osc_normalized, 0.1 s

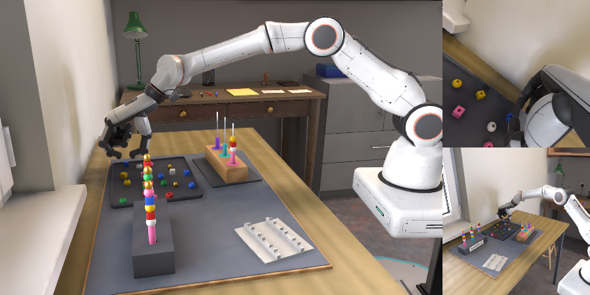R 881 -43 37, 9 2 -100, 97 24 9, 7, tips 24 46 155, 25 88 157, 9 62 105, -14 57 94, -30 55 85. Base. Camera 623 981 427, -2 -94 -33, -100 2 0

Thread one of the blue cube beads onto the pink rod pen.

[0.000, 0.005, -0.028, 0.000, -0.003, -0.018, 0.91, 0.000, 0.000, 0.000, 0.000, 0.000, 0.000, 0.000, 0.000, 0.000, 0.000, 0.000, 0.000, 0.000, 0.000, 0.000, 0.000, 0.000, 0.000]
